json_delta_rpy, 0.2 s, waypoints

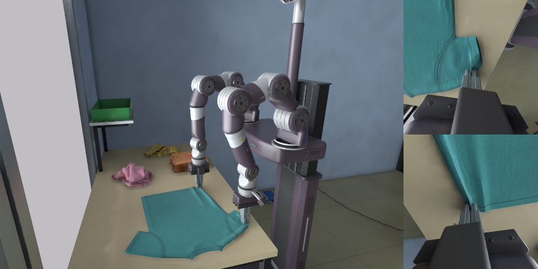R 351 -95 22, -1 0 -100, 100 5 -1, 5. L 244 214 14, 0 0 -100, -100 -6 0, 2. Base. Camera 644 975 639, -26 -92 -30, -96 28 0

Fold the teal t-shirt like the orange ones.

{"right": {"position": {"x": 0.7, "y": 0.3, "z": 1.1}, "grip": 0.07}, "left": {"position": {"x": 2.6, "y": 0.3, "z": 3.2}, "rotation": {"roll": 0.0, "pitch": -0.3, "yaw": 0.0}}, "base": {"forward": 0.0, "left": 0.1, "turn_left": 0.0}}
